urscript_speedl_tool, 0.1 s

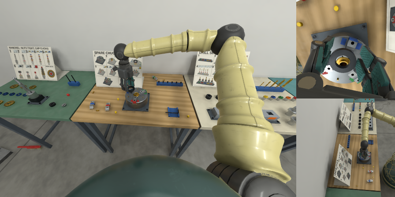R -141 430 553, -1 100 1, 53 0 85, 57. Base. Head -15 45. Camera 1425, 0 71 71, 100 0 0

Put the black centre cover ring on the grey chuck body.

speedl(in_tool([-0.084, 0.031, 0.064, 0.01, -0.02, 0.06]), a=5)
rq_move(151)
set_base([0.000, 0.000, 0.00])
set_head([0.00, 0.00])
